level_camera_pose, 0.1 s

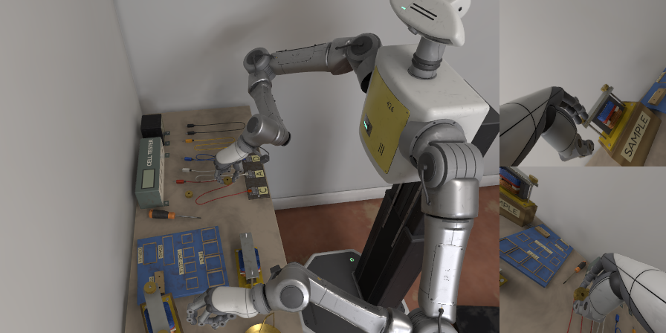R -72 925 854, -2 100 7, -98 -1 -18, 10, tips 16 33 134, 17 72 135, 7 48 68, -11 46 60. L -104 886 366, -51 84 -20, 86 50 -8, 39, tips 14 -23 134, 26 -78 136, 7 -78 135, -11 -43 71. Base. Camera 1109, 0 71 70, 100 0 0
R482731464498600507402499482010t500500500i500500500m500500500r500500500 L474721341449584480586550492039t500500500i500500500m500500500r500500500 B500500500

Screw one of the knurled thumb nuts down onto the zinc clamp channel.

R487732450497600506403499475000t501513496i502487497m500499500 Lt500501500
